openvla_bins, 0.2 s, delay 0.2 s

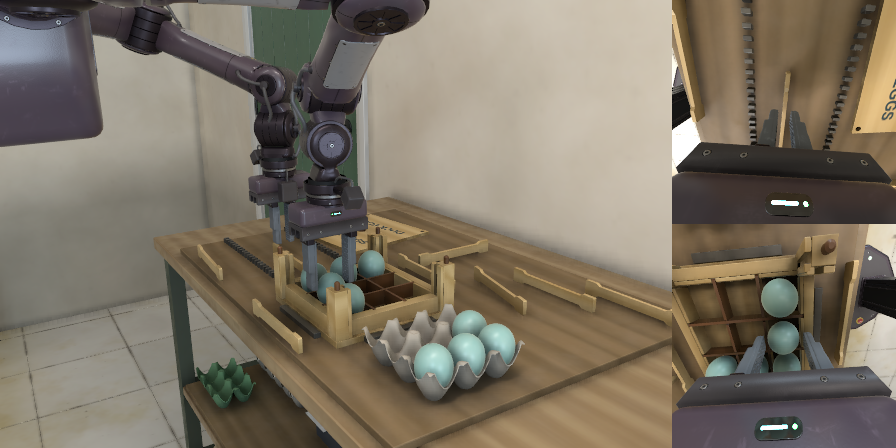R -9 82 952, 3 96 28, -87 16 -47, 52. L -101 23 1202, 4 96 28, 88 -16 45, 16. Base. Camera 416, -3 -96 -28

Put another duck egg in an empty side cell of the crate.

150 124 106 128 128 128 121 128 128 128 128 128 128 37 128 128 128
